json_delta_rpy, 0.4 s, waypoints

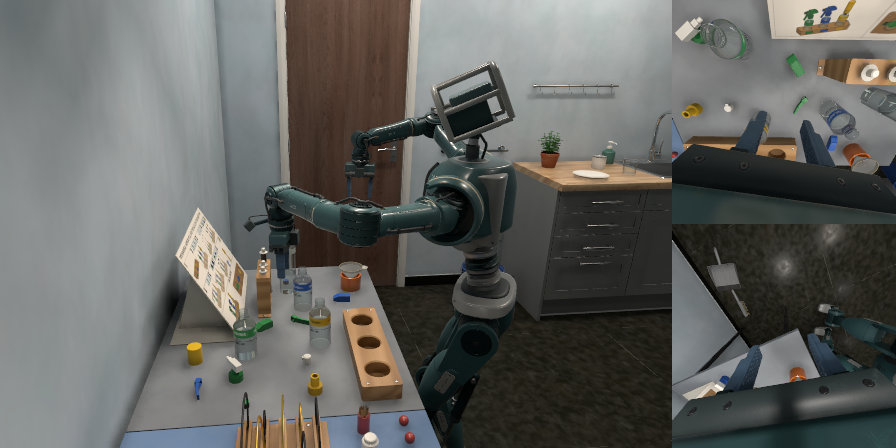R 461 -237 254, 1 0 -100, -96 -29 -1, 65. L 449 371 200, 0 -2 -100, 32 -95 2, 48. Base. Camera -165 1419 753, 38 -87 -33, -92 -40 1

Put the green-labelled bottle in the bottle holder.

{"right": {"position": {"x": 0.2, "y": -0.2, "z": -0.2}}, "left": {"position": {"x": 31.3, "y": 130.3, "z": -15.1}, "rotation": {"roll": 1.2, "pitch": -0.1, "yaw": 1.2}}, "base": {"forward": -0.2, "left": -0.1, "turn_left": 0.0}}
